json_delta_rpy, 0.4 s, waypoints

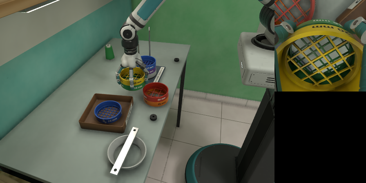R 631 105 113, 1 -1 -100, 100 -3 1, 122, tips 0 -70 147, 66 -22 147, 40 55 147, -40 54 147, -65 -22 147. Camera 317 869 671, 29 -74 -61, -95 -32 -6

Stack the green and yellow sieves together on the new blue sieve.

{"arm": {"position": {"x": -83.9, "y": -26.9, "z": 15.7}, "rotation": {"roll": 0.2, "pitch": 0.4, "yaw": 0.0}, "grip": 0.68, "thumb": {"thumb_x": 0.0, "thumb_y": 27.0, "thumb_z": -1.3}, "index": {"index_x": -44.0, "index_y": 12.0, "index_z": -7.0}, "middle": {"middle_x": -24.0, "middle_y": -36.0, "middle_z": -7.0}, "ring": {"ring_x": 25.4, "ring_y": -34.0, "ring_z": -7.0}, "little": {"little_x": 42.0, "little_y": 14.0, "little_z": -7.0}}}
